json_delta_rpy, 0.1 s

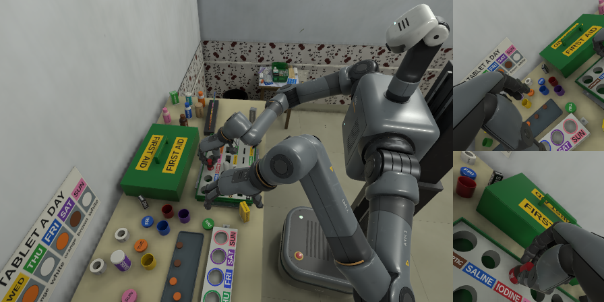R 608 92 77, 2 -1 -100, 99 12 2, 11, tips 17 34 124, 25 61 124, 6 61 125, -14 43 57. L 440 378 297, 0 0 -100, -100 0 0, 96, tips 17 13 122, 29 -106 123, 6 -107 125, -18 -107 121. Base. Camera 365 711 833, 19 -66 -73, -97 -25 -2

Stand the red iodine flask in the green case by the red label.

{"right": {"grip": 0.11, "thumb": {"thumb_x": 0.0, "thumb_y": -3.0, "thumb_z": 0.0}, "index": {"index_x": 0.0, "index_y": 2.1, "index_z": -0.1}, "middle": {"middle_x": 0.0, "middle_y": 2.1, "middle_z": 0.0}}}
